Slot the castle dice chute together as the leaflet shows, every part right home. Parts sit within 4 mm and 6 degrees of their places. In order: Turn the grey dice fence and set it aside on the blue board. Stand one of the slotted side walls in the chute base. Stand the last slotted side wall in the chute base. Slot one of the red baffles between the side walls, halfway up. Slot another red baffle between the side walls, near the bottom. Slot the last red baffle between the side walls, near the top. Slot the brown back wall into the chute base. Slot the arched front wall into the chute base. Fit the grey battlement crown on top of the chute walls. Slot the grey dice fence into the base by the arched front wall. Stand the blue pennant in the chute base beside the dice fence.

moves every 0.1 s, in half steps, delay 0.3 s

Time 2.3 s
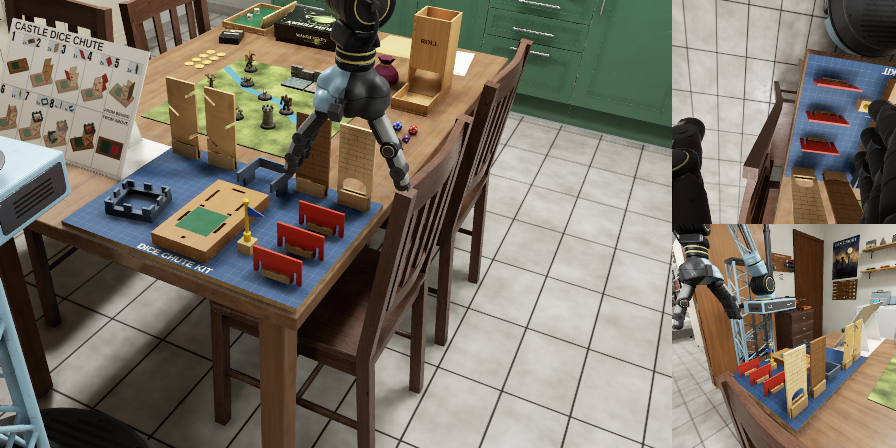C535 R507646494500600500407500538152t500408676i530590678m500590678r470590678e421507462

hold
B495500500
B484500500
B469500500
B455500500
B447500500
B444500500
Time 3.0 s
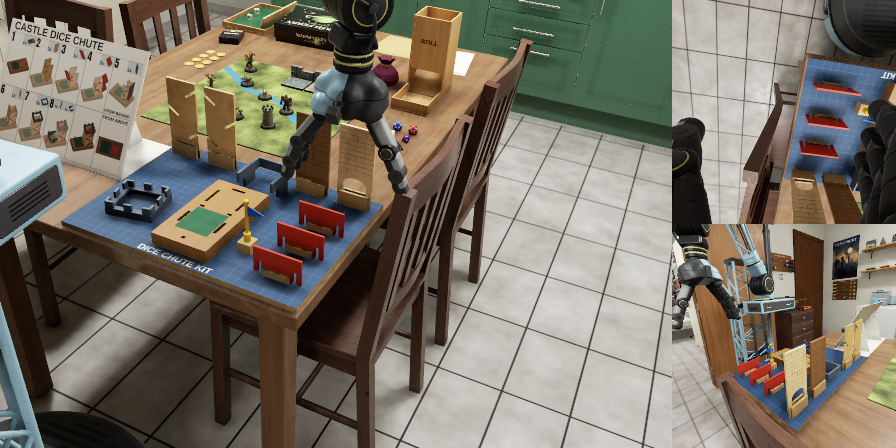C535 R505646490500600500407500538152t500408676i530590678m500590678r470590678e420507460

B447500500
B454500500
B467500500
B482500500
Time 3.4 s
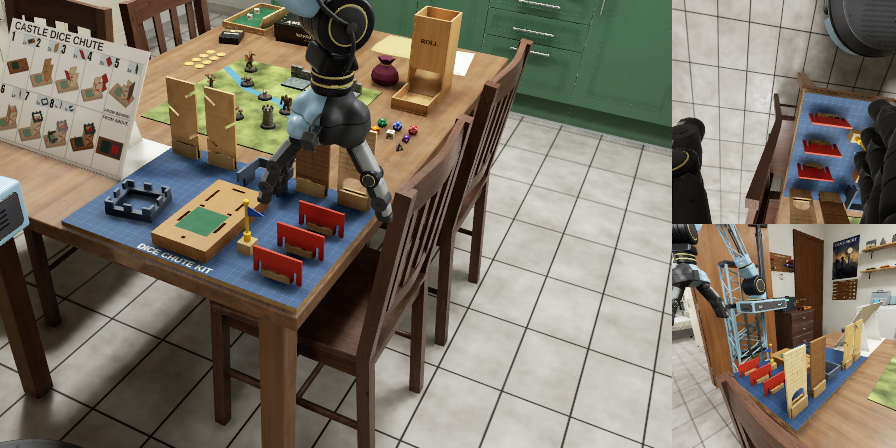C535 R496646469500600500407500538152t500408676i530590678m500590678r470590678e412507440

hold
hold
hold
hold
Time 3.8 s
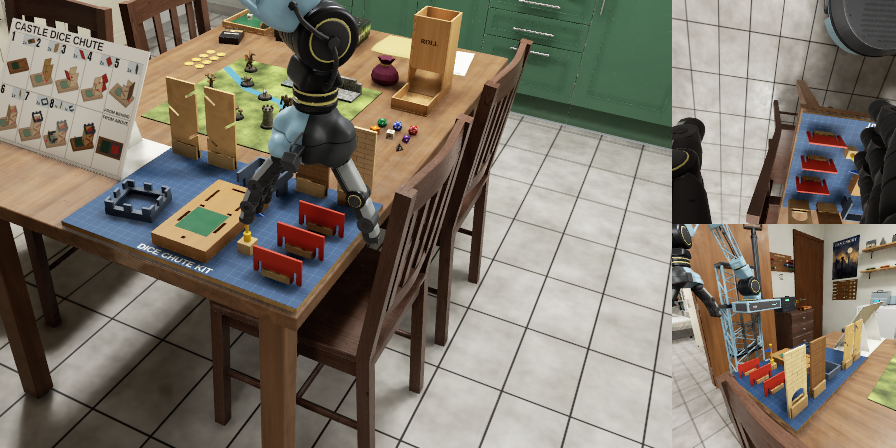C535 R492646458500600500407500538152t500408676i530590678m500590678r470590678e406507426

R496504516t500502500i500498500m500498500r500498500
R491510537t500505500i500495500m500495500r500495500
R486516558t500508500i500492500m500492500r500492500
R482518574t500510500i500490500m500490500r500490500
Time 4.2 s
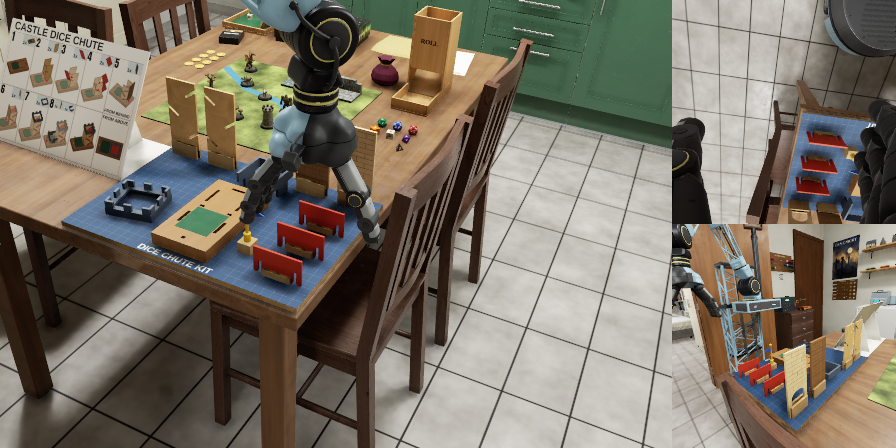C535 R492646458500600500408500538152t500408676i530590678m500590678r470590678e406507426

R480524592t500510499i500490499m500490499r500490499
R477528606t500501501i500500501m500500501r500500501
R476530611502502499500t500511502i500496501m500496501r500496501
R474528609505504497500t500497500i500498500m500498500r500498500
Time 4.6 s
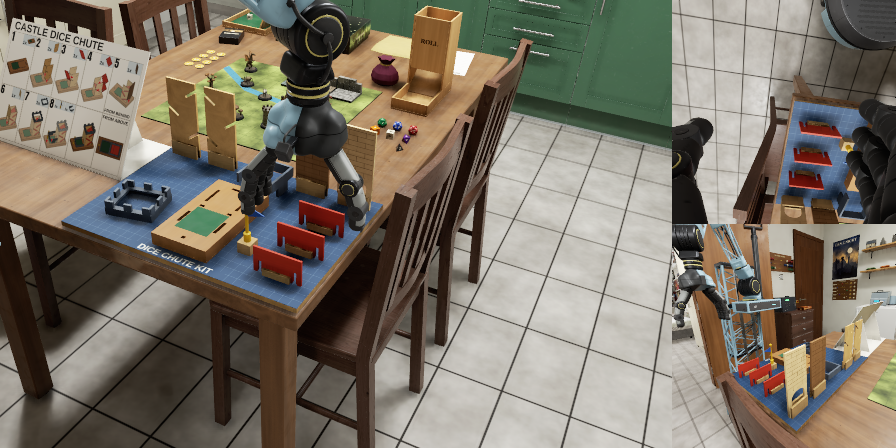C535 R489650472500600500408500538139t500417677i530579679m500579679r470579679e408508431

R474528609507504497500t500501499i500498499m500498499r500498499
R476528609508504500500t500500498i500499499m500499499r500499499
R476528609509504498500t500511501i500496501m500496501r500496501
R474528609507504497500t500499499i500500499m500500499r500500499
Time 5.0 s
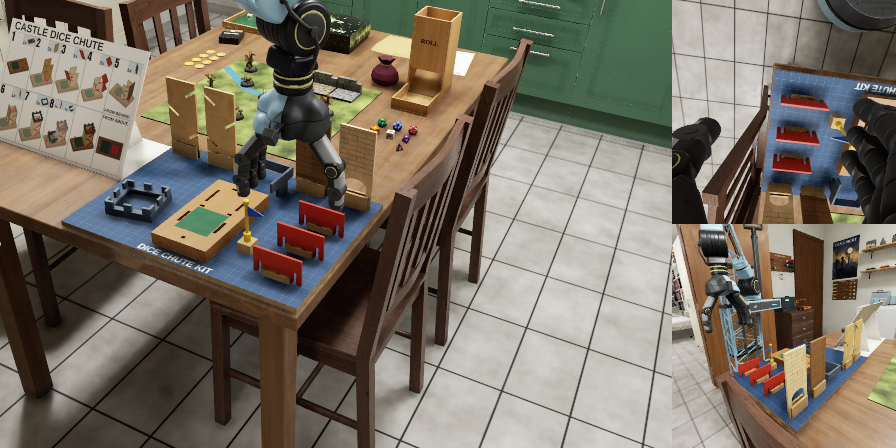C535 R483656495501600502408501540130t500422678i530575679m500575679r470575679e412510442

R474528609507506496500t500499500i500501500m500501500r500501500
R474530609509506496500t500507500i500496500m500496500r500496500
R474530609509504498500t500500499i500500499m500500499r500500499
R476530609509504498500t500499499i500500499m500500499r500500499
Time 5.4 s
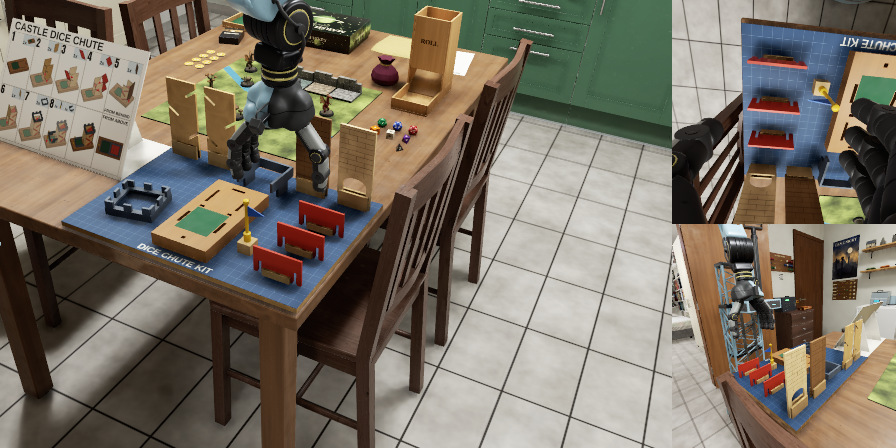C535 R478662519503600506410500543125t500425677i530574679m500574679r470574679e416514453

R476532609507506497500i500503500m500503500r500503500
R476534607507506496500
R475536607507504496500
R477540606507502497500
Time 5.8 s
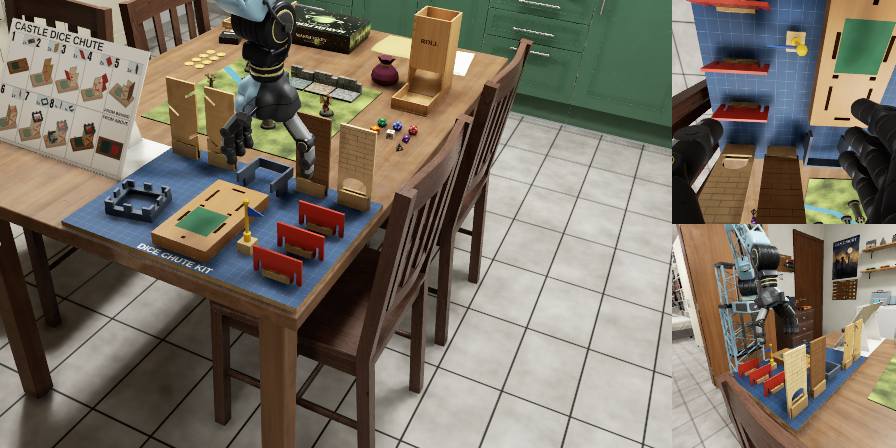C535 R473669543505599512412499547125t500425676i530573678m500573678r470573678e419520467

R480546602
R481554596
R485558579500500498500
R493556556
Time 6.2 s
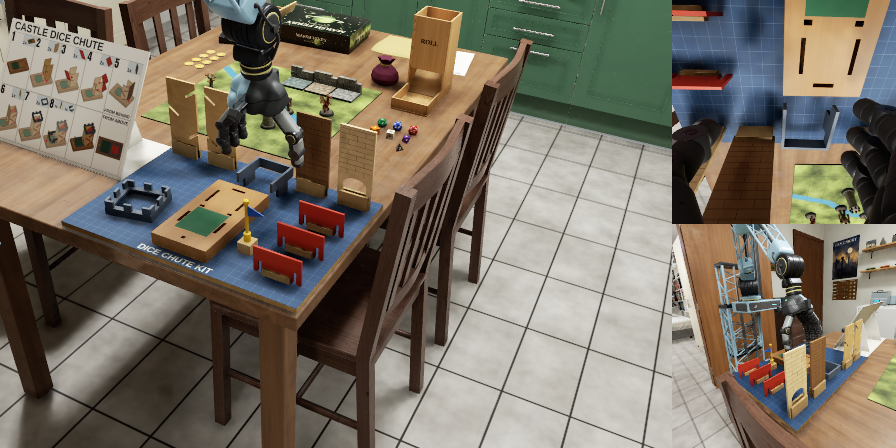C535 R468677566506599515413498549128t500424676i530575678m500575678r470575678e421527483

R499548531
R501536513
R499520506
hold
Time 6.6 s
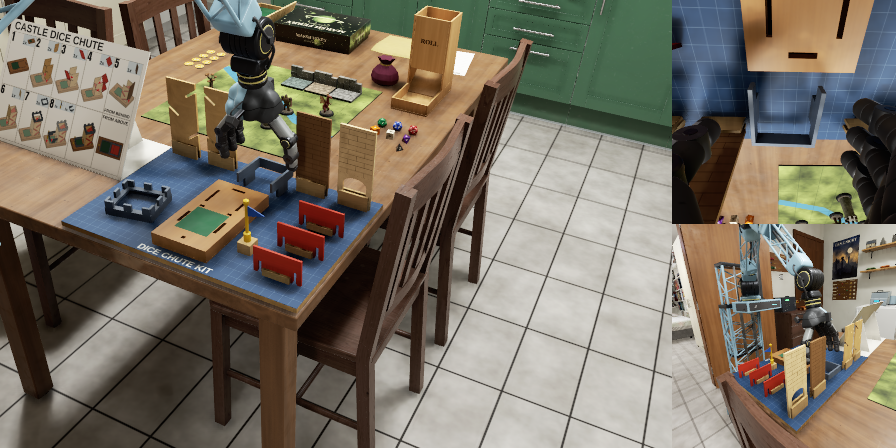C535 R465690582507599515413498549128t500424676i530575678m500575678r470575678e422539498

hold
hold
hold
R502512500
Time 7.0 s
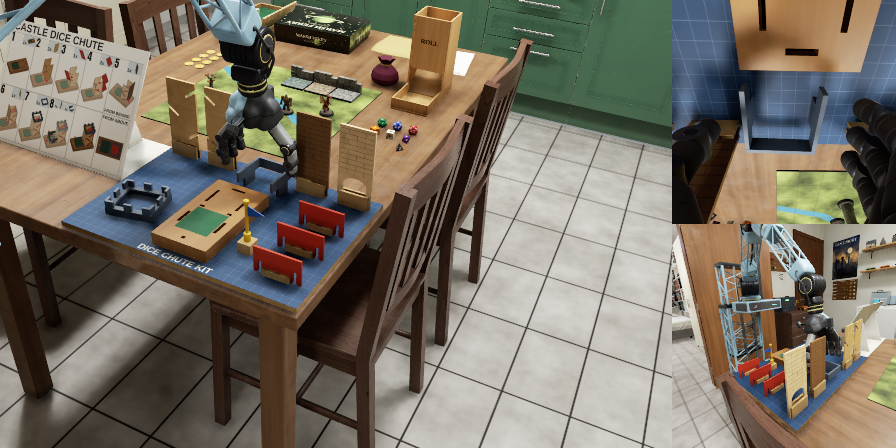C535 R465693583507599516413499549128t500424676i530575678m500575678r470575678e423543501

R503526503
R503530505
R501526504
R501520502
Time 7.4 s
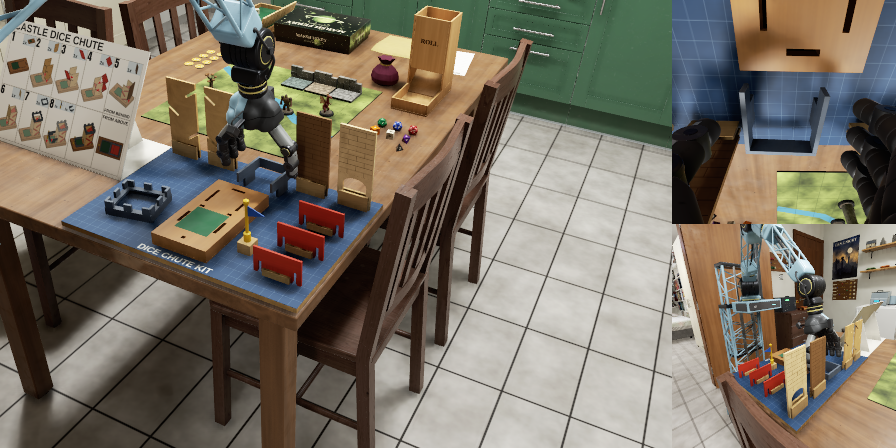C535 R465695583507598516413499549128t500424676i530575678m500575678r470575678e424543501

R501518502
R501510502
hold
hold
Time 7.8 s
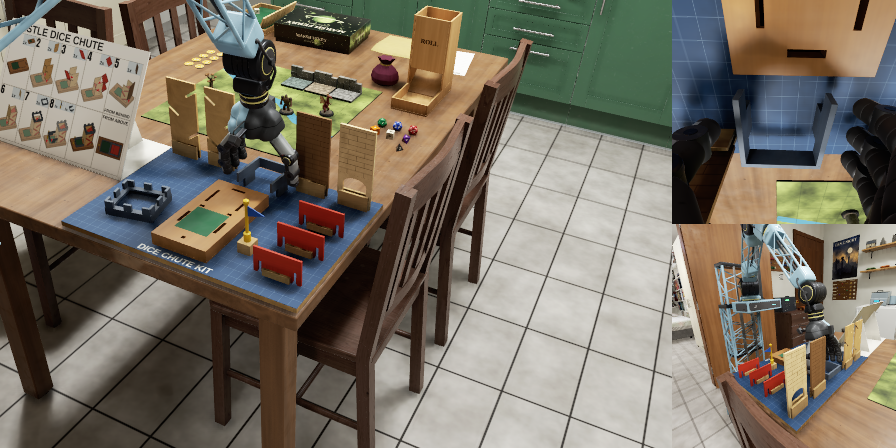C535 R466700584507599516413498549128t500424676i530575678m500575678r470575678e425547503

hold
Rt500510500m500492500
Rt500514502m500482503
Rt500514501m500482502
Rt500512500m500482501
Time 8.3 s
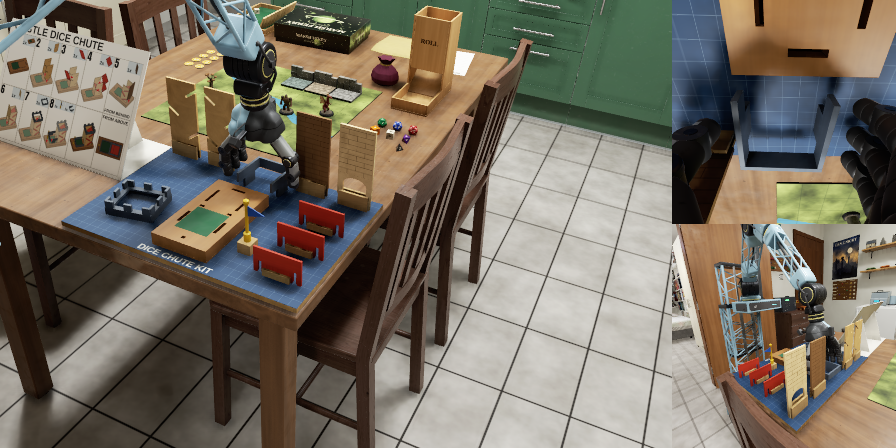C535 R466701584507598516413498549128t500424676i530575678m500575678r470575678e425548504

Rt500509499m500482500
Rt500508499m500485500
Rt500508499m500482499
Rt500510499m500482499
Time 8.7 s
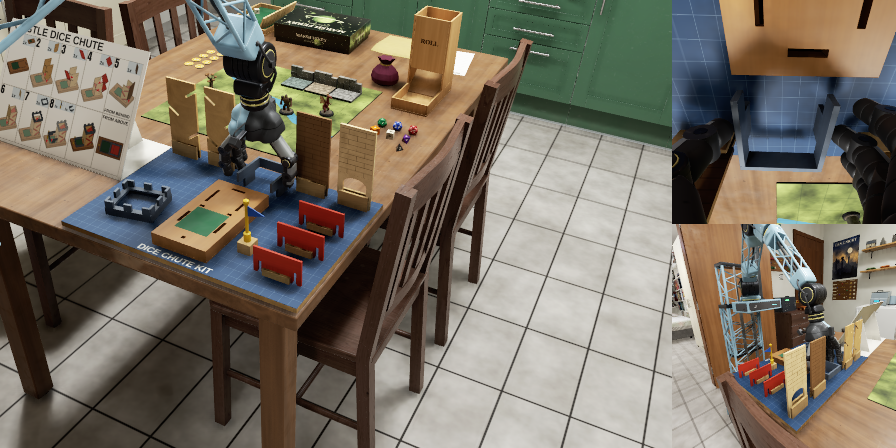C535 R466701584507598516413498549096t500438677i530575678m500556680r470575678e425548504

Rt500512499
Rt500515499
Rt500518499
Rt500521499
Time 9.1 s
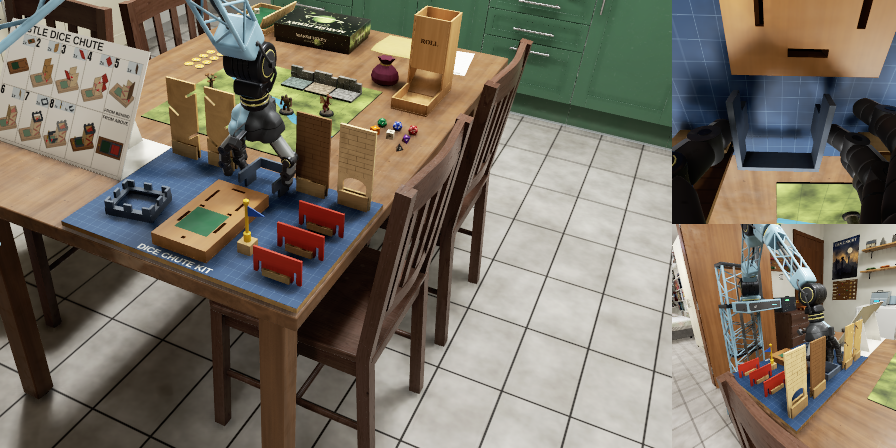C535 R466701584507598516413498549089t500439676i530575678m500551681r470575678e425548504

R500498500
R500484500
R500470498
R500464498
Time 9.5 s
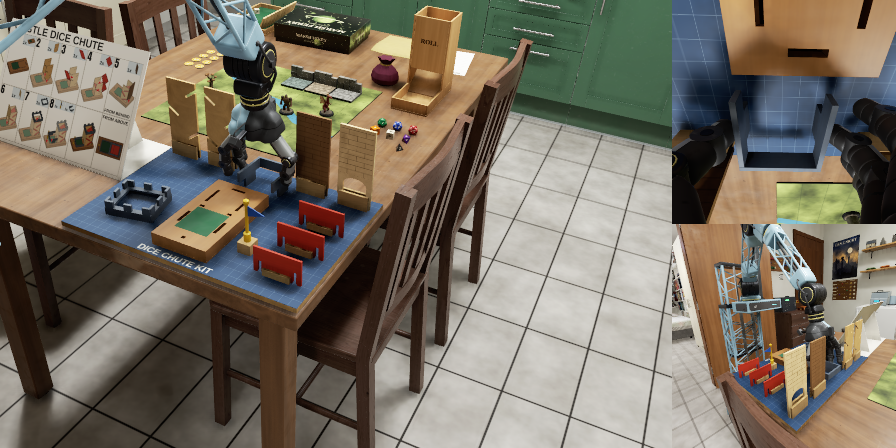C535 R466701584507598516413498549088t500442676i530575678m500554681r470575678e425548504

R500468498
R502480500
hold
hold
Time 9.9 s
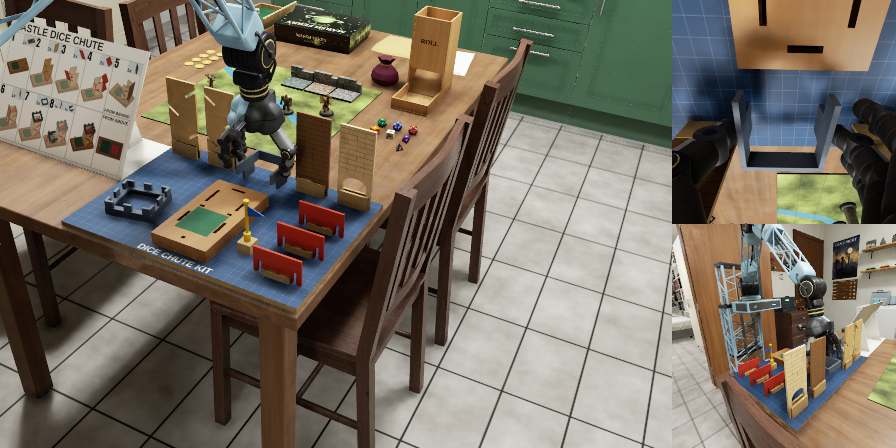C535 R466695584507598516413499549088t500444676i530575678m500556681r470575678e424545502

hold
R482490496500490500500
R465482492500478500500
R453476489502464500500
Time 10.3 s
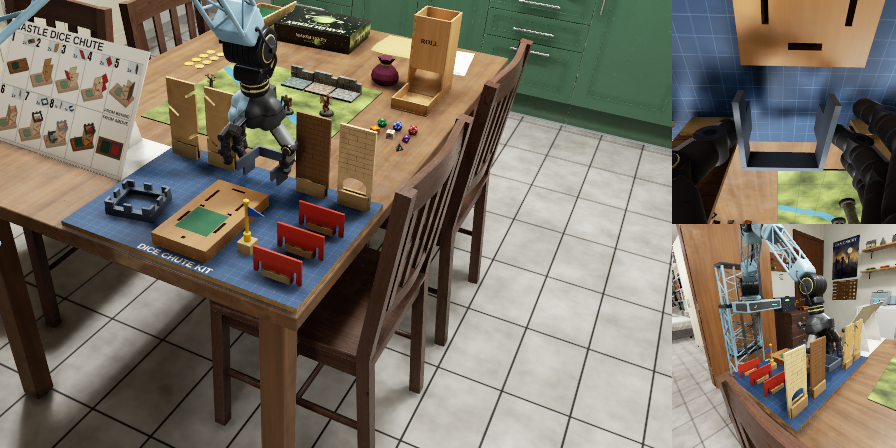C535 R466694584507598516413498549088t500444676i530575678m500556681r470575678e424544501

R449476490502454500500
R449480490500448502500
R450484494500444502500
R455488498500444502500
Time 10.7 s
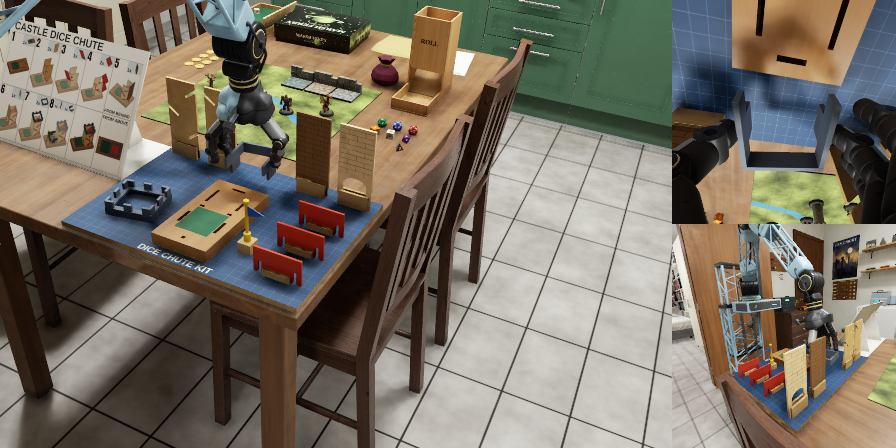C535 R458690582504598517405499531088t500444676i530575678m500556681r470575678e424540497

R457492498500444502500
R457498500501446502500
R459504500501446502500
R458508502500444502500
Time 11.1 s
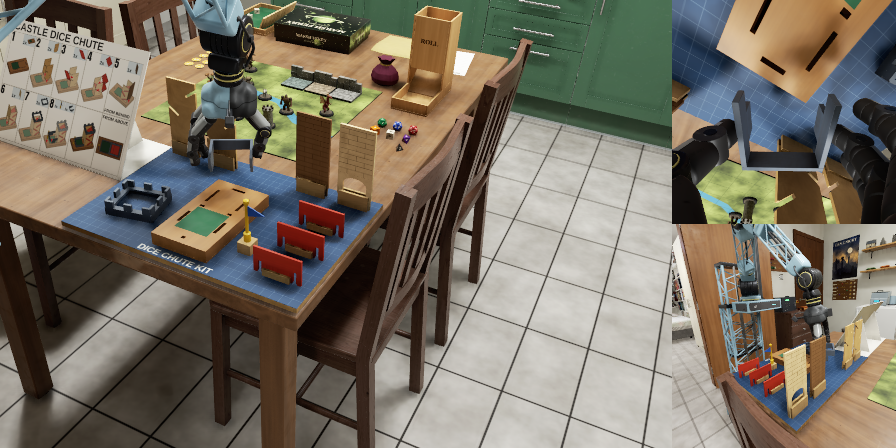C535 R448687581497598517401498490088t500444676i530575678m500556681r470575678e428539490

R459512507500446502500
R457518508500446502500
R459520507500446502500
R462526505500448502500
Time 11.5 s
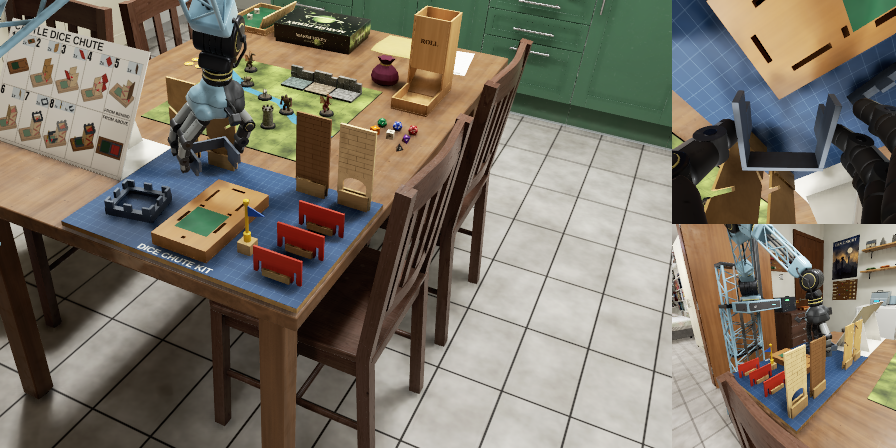C535 R439688581489598514413498450088t500444676i530575678m500556681r470575678e433543486

R466532506501454502500
R474538504501464502500
R484542500500474500500
R492536500
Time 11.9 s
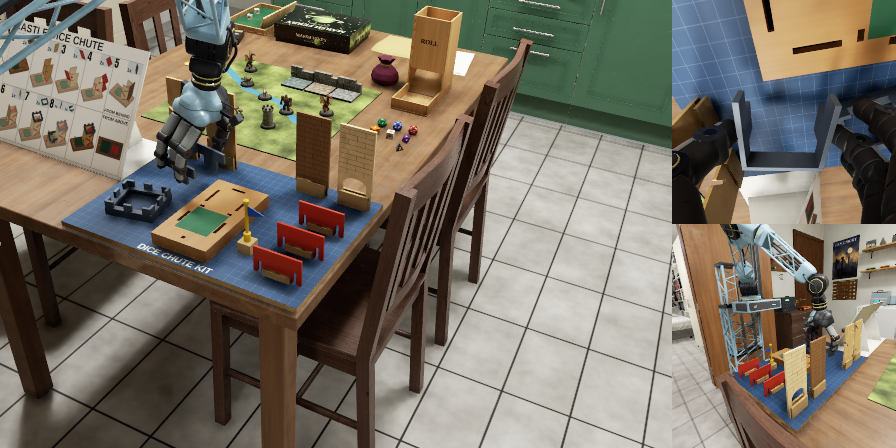C535 R430693583484598508440497420088t500444676i530575678m500556681r470575678e438551487

R498524501
R500510500500500500500
hold
R500502498
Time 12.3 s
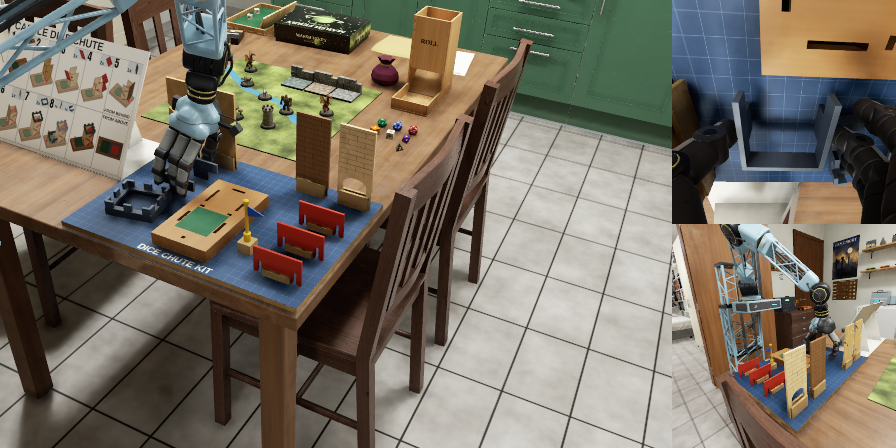C535 R427701583482598506453497412088t500444676i530575678m500556681r470575678e441558490

hold
Rt500491500m500511500
Rt500486500m500516499
Rt500483499m500518498
Rt500486499m500517497
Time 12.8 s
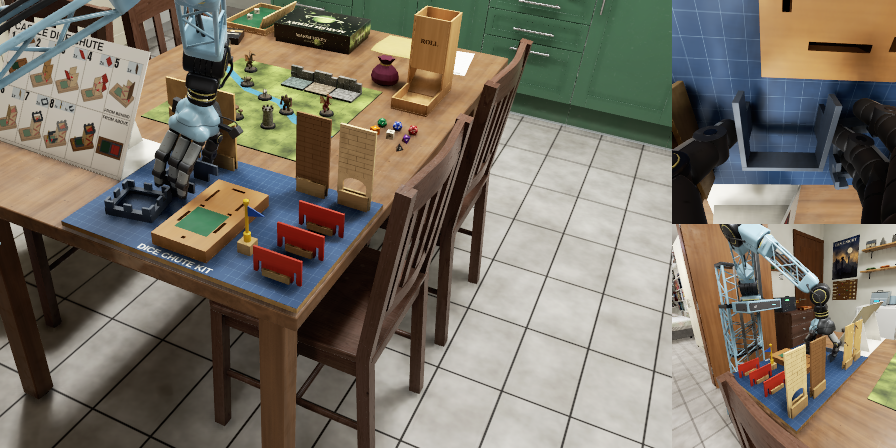C535 R427701583482598506453497412088t500445676i530575678m500556681r470575678e441559491

Rt500490500m500507498
Rt500493500m500501499
hold
hold
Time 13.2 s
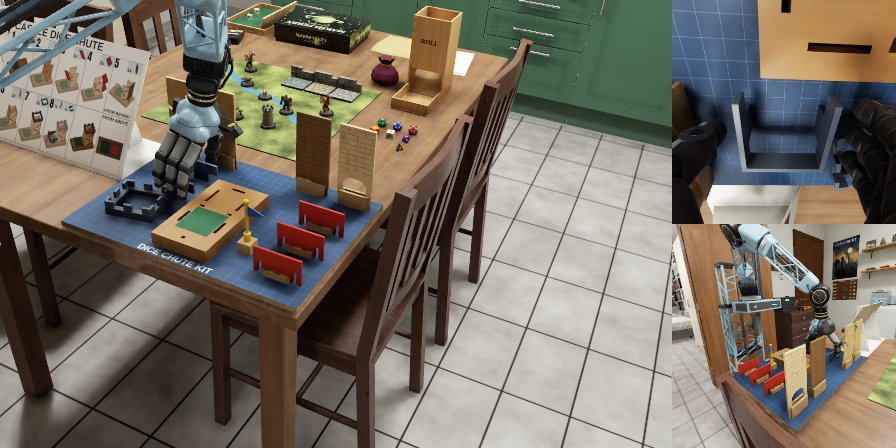C535 R427702583482598506453497412124t500429675i530575678m500576679r470575678e441559491

hold
hold
R502482499t500505501i500497500m500498500r500497500
R507462497t500509501i500494500m500494500r500494500
R509446498t500511501i500491500m500491500r500491500
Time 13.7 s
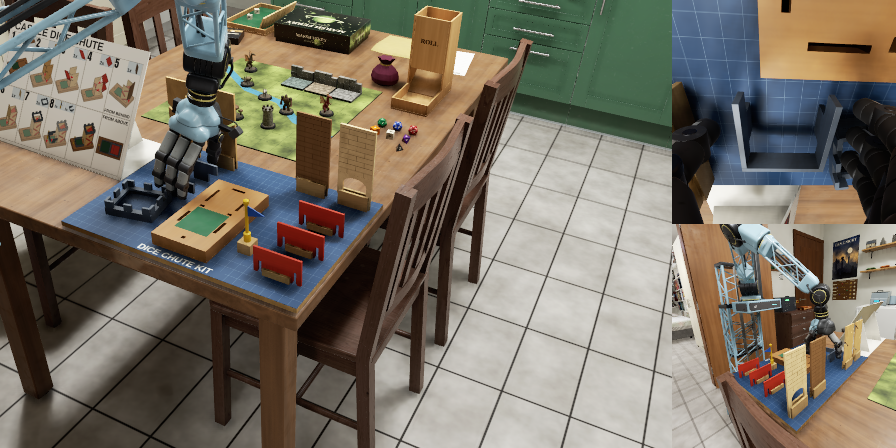C535 R427702583482598506453497412128t500423676i530575678m500575679r470575678e441559491

R509442498t500509500i500489500m500489500r500489500
R506438499i500489500m500489500r500489500
R504438501t500504500i500489500m500489500r500489500
R503438505t500505500i500489500m500489500r500489500
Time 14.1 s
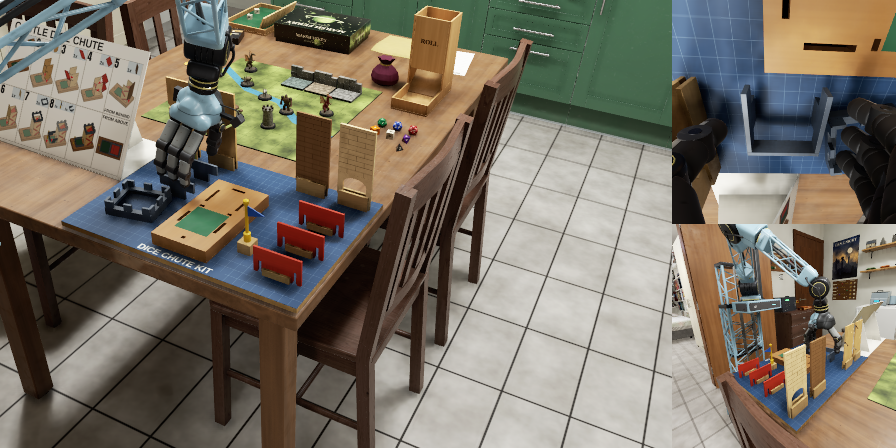C535 R428693583483598506453497412113t500432676i530568678m500568678r470568678e440555488

R502440509498500500500t500506500i500488500m500489500r500488500
R503440513495500497500t500508500i500488500m500489500r500488500
R505442515493500496500t500509500i500488500m500488500r500488500
R506442520491500496500t500509500i500489500m500488500r500489500
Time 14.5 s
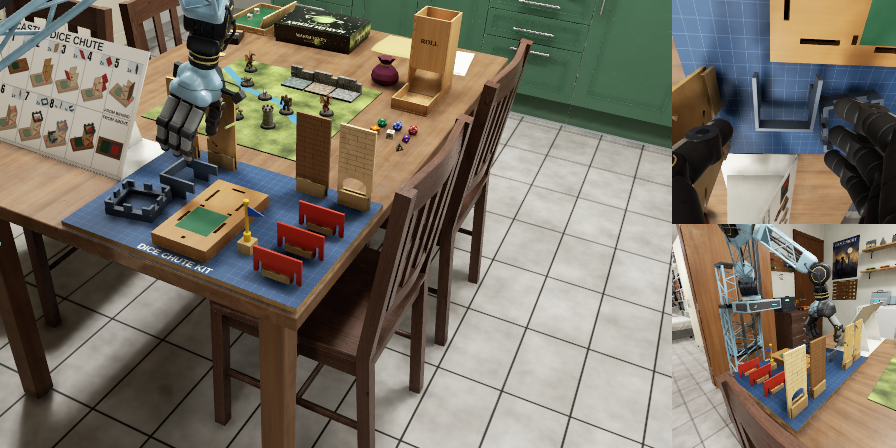C535 R429680583483598506453497412094t500437676i530555678m500555678r470555678e438548484

R507444522491498494500t500509500i500489500m500488500r500489500
R509448531491498494500t500509500i500488500m500488500r500488500
R512452536489500493500t500510500i500488500m500488500r500488500
R517460541489500493500t500511500i500494500m500494500r500494500
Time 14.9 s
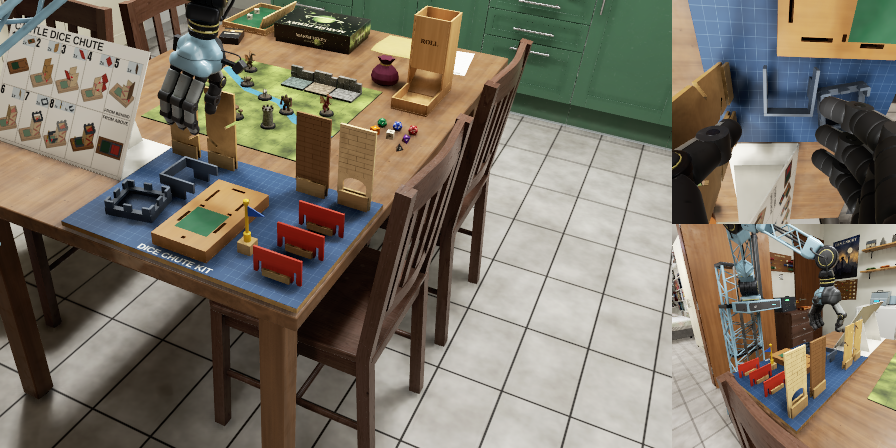C535 R431667586486599500453494412071t500446676i530541678m500541678r470541678e433543485

R518468545492498492500t500512500i500495500m500494500r500495500
R519478548494498492500t500512500i500496500r500496500
R519488548495500495500t500513500
R520500546495500497500t500504498i500497499m500497499r500497499
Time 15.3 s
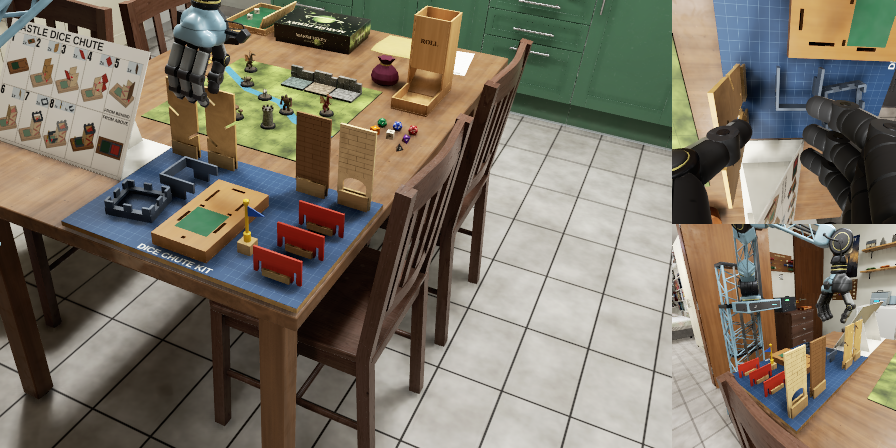C535 R434657594490599493453490412049t500457677i530529678m500529679r470529678e428542493

R518510543t500512496i500493498m500493498r500493498
R515520539t500503500i500499500m500499500r500499500
R515530530500500498500t500505500i500499500m500498500r500499500
R510536519t500510498i500496499m500496499r500496499
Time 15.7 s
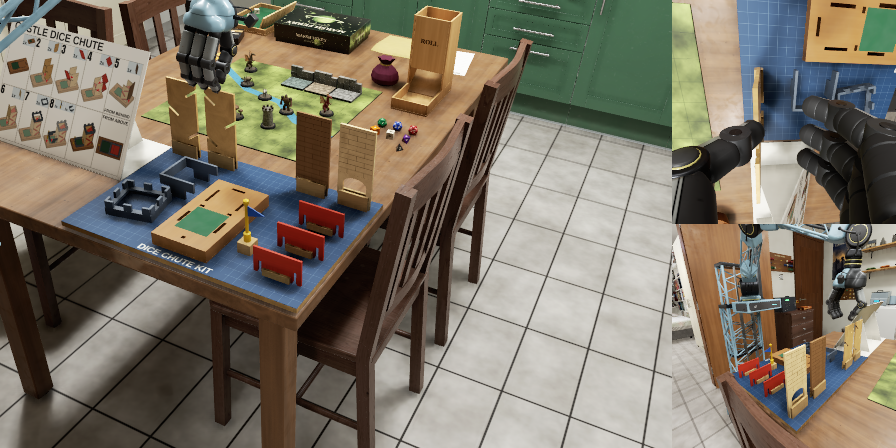C535 R437655603493599490453488413035t500468676i530526678m500526678r470526678e426548503

R504534509t500500501i500502500m500502500r500502500
R500520500t500498501i500503501r500503501
R498506500
hold
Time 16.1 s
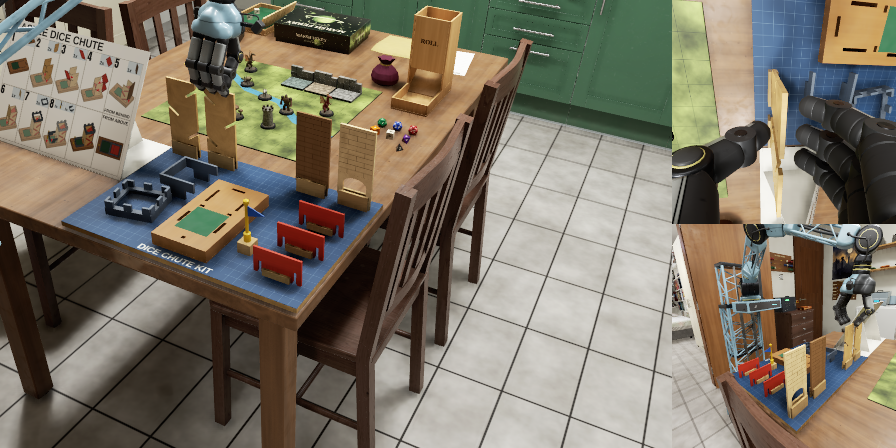C535 R441662610494599489453487413021t500476674i530522677m500521677r470522677e426555510

hold
R500510498500500498500t500501500i500498500m500499500r500498500
R501520496t500505500i500495500m500496500r500495500
R499522496i500495500r500495500
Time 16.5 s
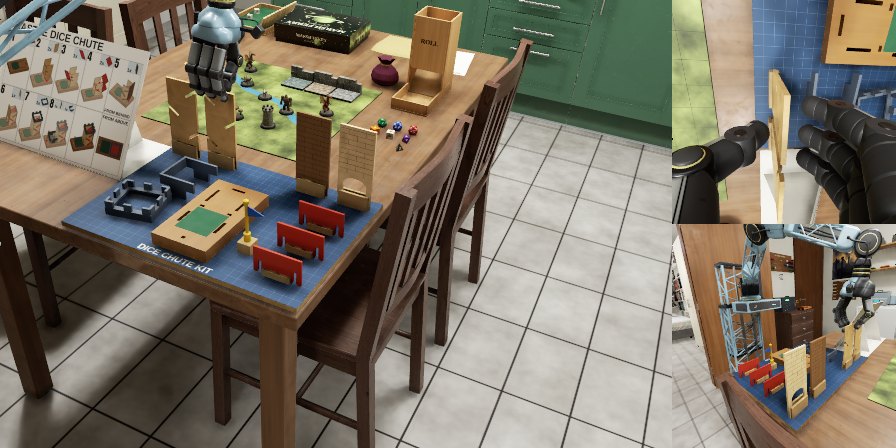C535 R440664610494599489453488412028t500473676i530525678m500525678r470525678e426556510

R499518496t500505500i500495500m500496500r500495500
R500510498t500505500i500495500m500496500r500495500
R500504500t500505500i500495500m500496500r500495500
Rt500505500i500494500m500496500r500494500
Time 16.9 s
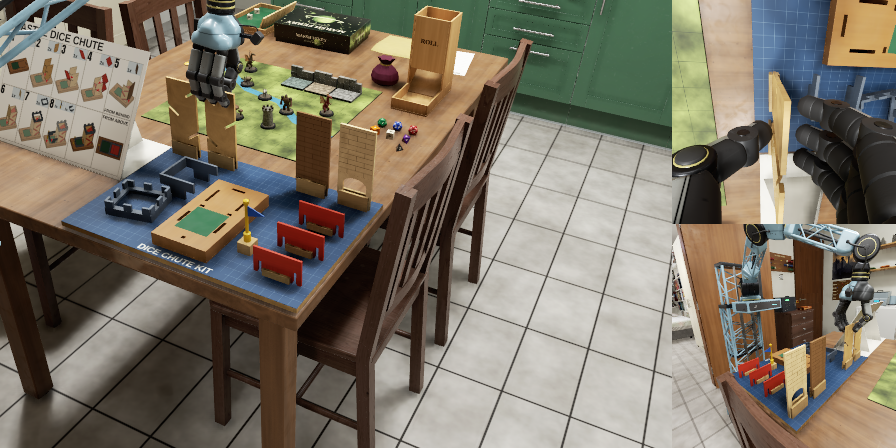C535 R440667610495599489453488412021t500477676i530521678m500522678r470521678e426557510

Rt500505500i500494500m500496500r500494500
Rt500505500i500494500m500496500r500494500
Rt500505500i500494499m500496500r500494499
Rt500505500i500494499m500496500r500494499
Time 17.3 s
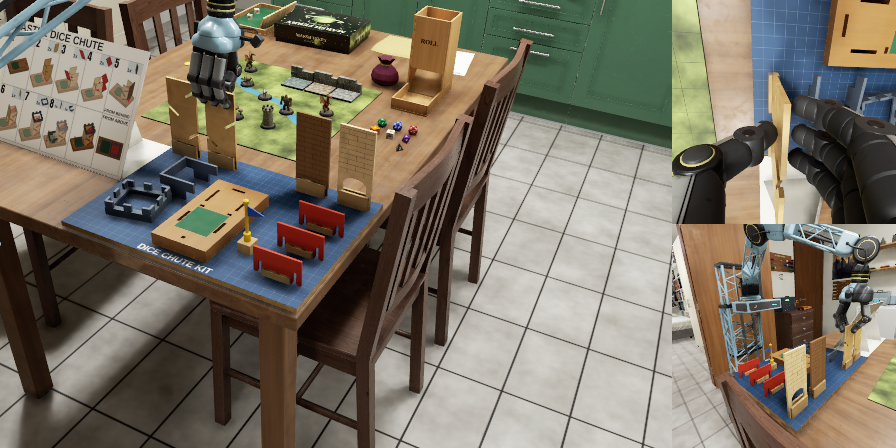C535 R440668609495599489453488412012t500482676i530515678m500517678r470515678e427558511

Rt500499500i500499500m500496501r500499500
Rm500496501
R500498500m500495500
R500488500t500507497i500496498m500497498r500496498
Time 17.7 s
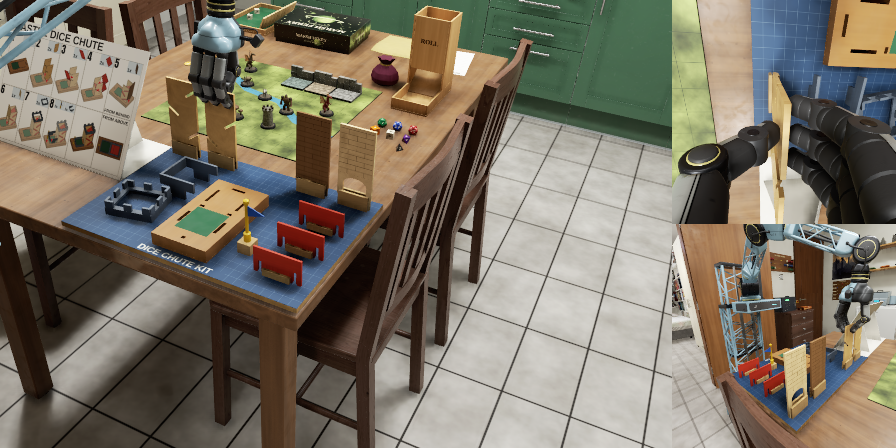C535 R440668609495599489453488412004t500485676i530511679m500513678r470511679e427558511

R500474500t500519492i500490496m500493496r500490496e501490488
R500462498t500528486i500486494m500489494r500485494
R500456498t500529485i500484493m500486494r500484493
R500460500
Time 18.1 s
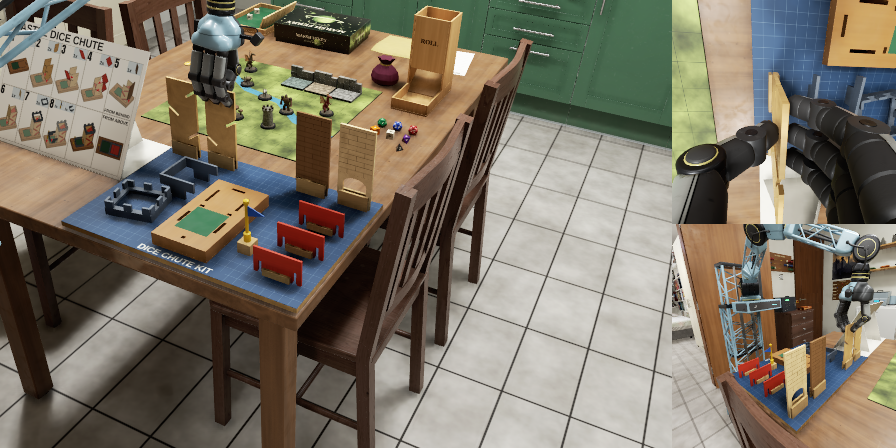C535 R440667610495599489453488412002t500484676i530510678m500510678r470510678e426557510

R498470500m500486494
R500484500500500500500
hold
hold
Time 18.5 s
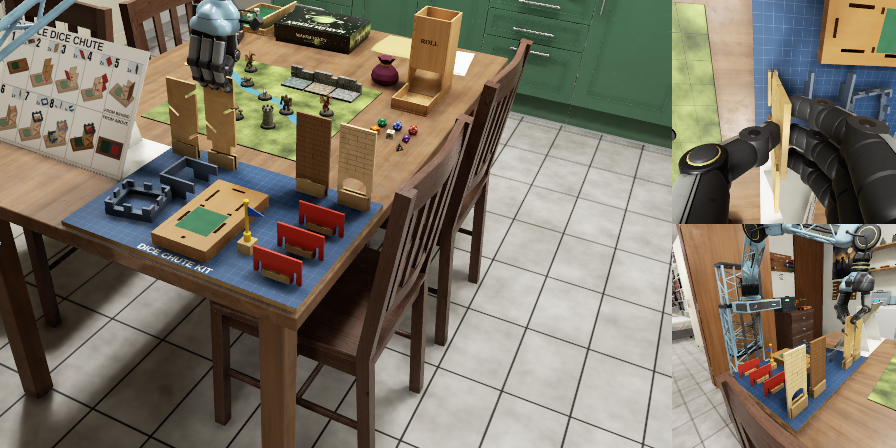C535 R440658609495599490453488412000t500487675i530510678m500510678r470509678e426554508

hold
R500490482500510500500
R501478463500522500500
R502468447500534500500
R499468442500546500500
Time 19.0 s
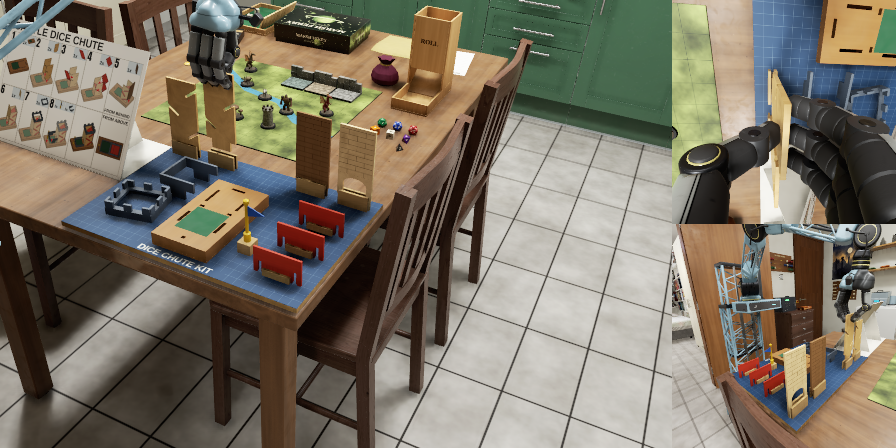C535 R440657609495599490453488412000t500487675i530509678m500510678r470509678e425553508

R500472440500552500500
R499474442500554500500
R500482447500556502500
R502490449500556502500
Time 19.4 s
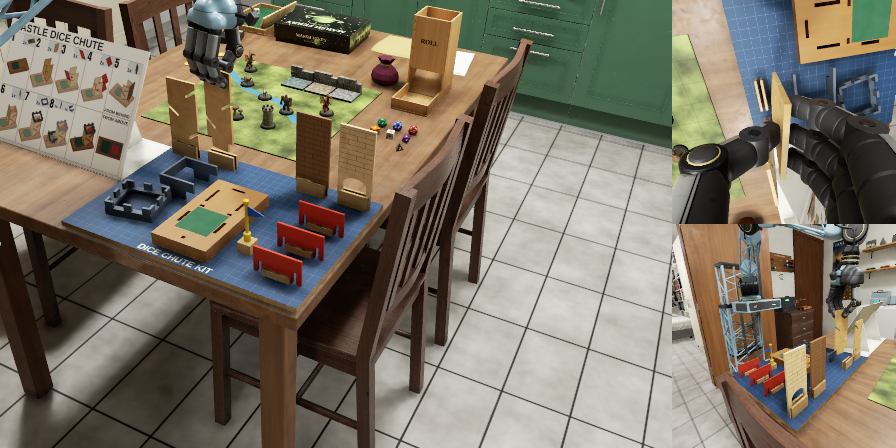C535 R440652600493599491433489426000t500487675i530509678m500510678r470509678e425543499

R499494451500554502500
R500498449500554502500
R497502450500554500500
R500504449498554500500e482466465
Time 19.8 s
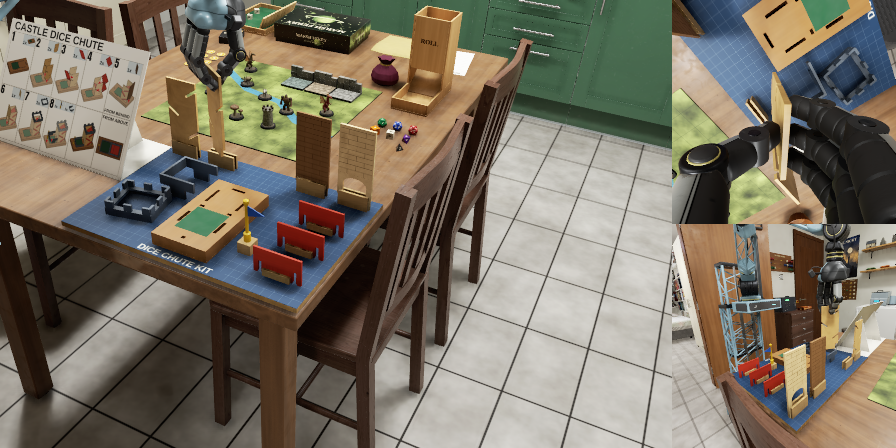C535 R440648588490599496409489459000t500487675i530509678m500510678r470509678e421532489

R498508448500554502500
R500514449500554502500
R499520451500552500500
R498526458500546500500
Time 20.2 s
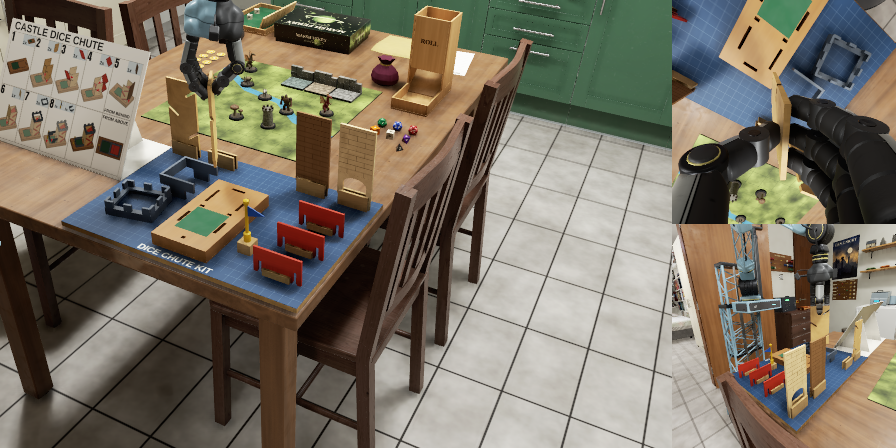C535 R440648577489599500401489499000t500487675i530509678m500510678r470509678e417523481

R499528471500534500500
R502530484498522500500
R499526494498512500500
R498522500
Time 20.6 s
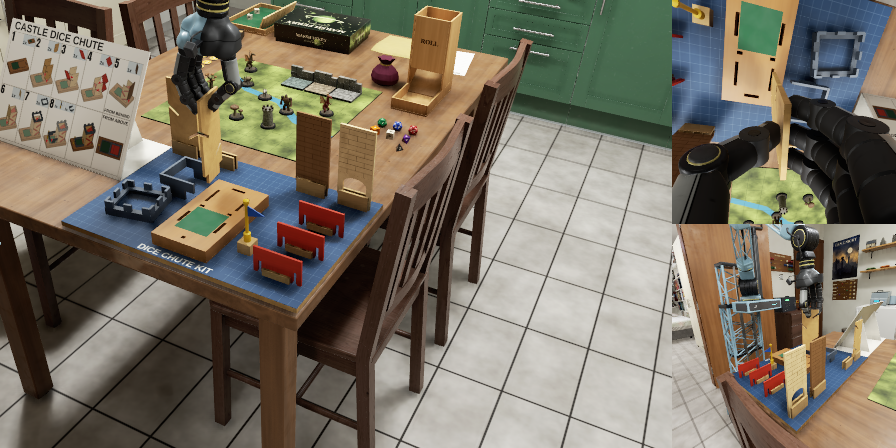C535 R440653567489599505408488537000t500487675i530509678m500510678r470509678e413518476

R498512500
hold
hold
hold
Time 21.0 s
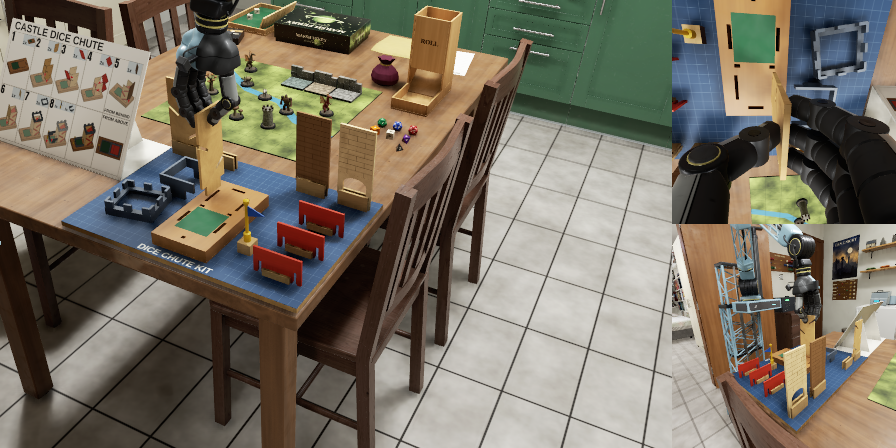C535 R440658565490599505412489547000t500487675i530509678m500510678r470509678e413518477

R500502500
R500506500
R500510500501500502500
R500510500
R500510498
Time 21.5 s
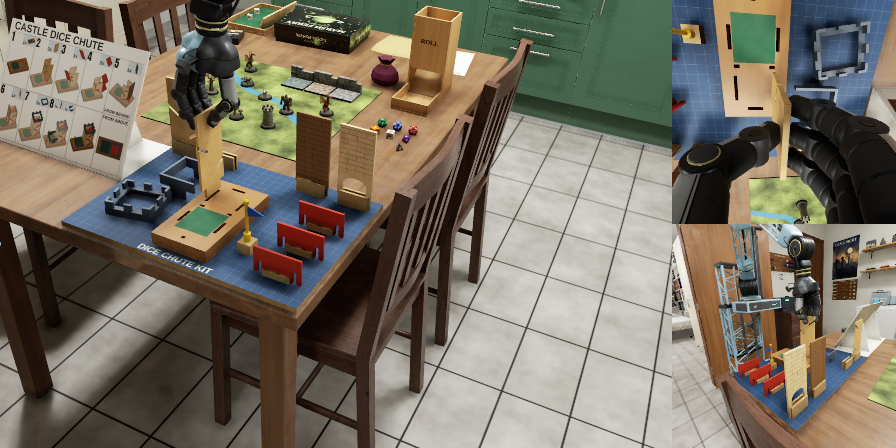C535 R440659565490599505412489547000t500487675i530509678m500510678r470509678e413519477

R498510500
R498510500
R500512500t500527486m500487494r500483492
R500512500
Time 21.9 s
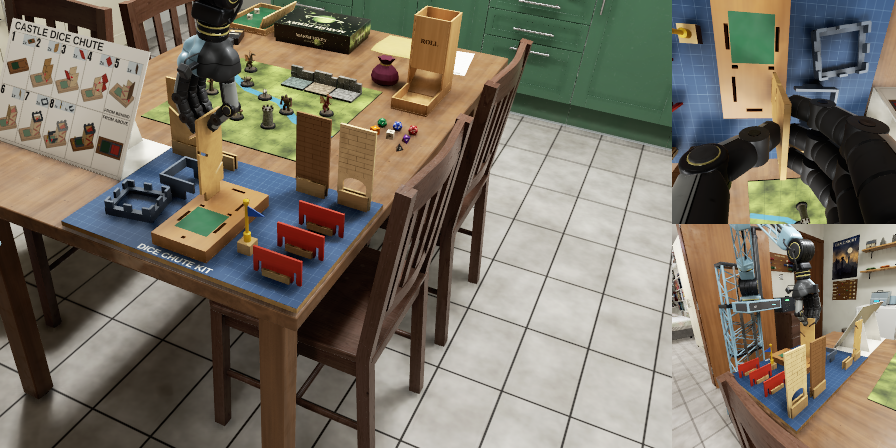C535 R440661564489599506412487547000t500487675i530509678m500510678r470509678e415520477

R500514500
R500514500
R500514500
R500514500
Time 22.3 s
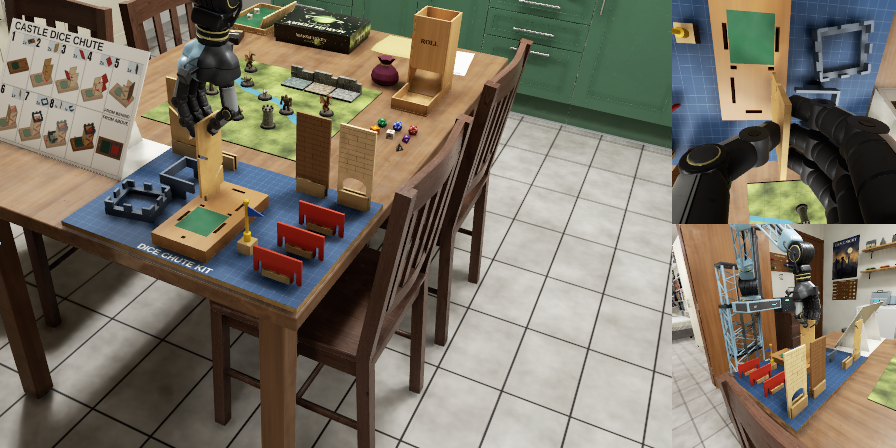C535 R440663565489599506412487546000t500487675i530510678m500510678r470509678e415521478

R500514498
R500512498
hold
R500504500
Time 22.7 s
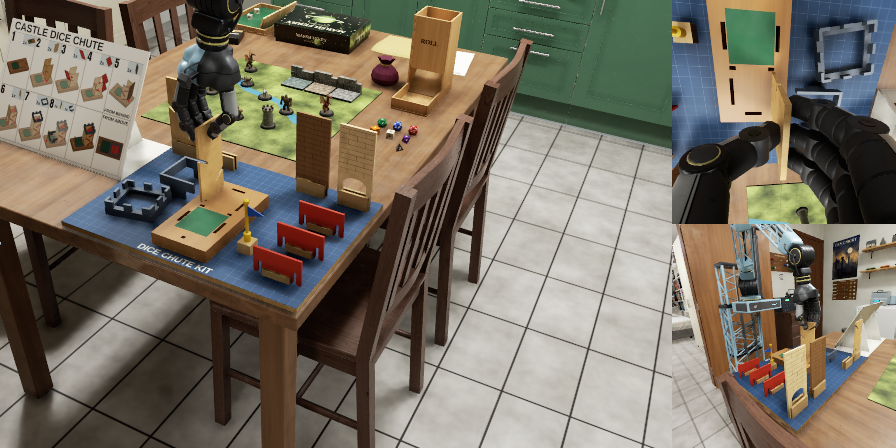C535 R440666565489599506412488546000t500487675i530510678m500510678r470509678e416522479

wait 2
R500502500t500514494i500491496m500493497r500491496
R500500500t500499500i500499500m500499500r500499500
Ri500501500m500501500r500501500
hold
Rt500500499i500501500m500501500r500501500
R500498500i500501500m500501500r500501500
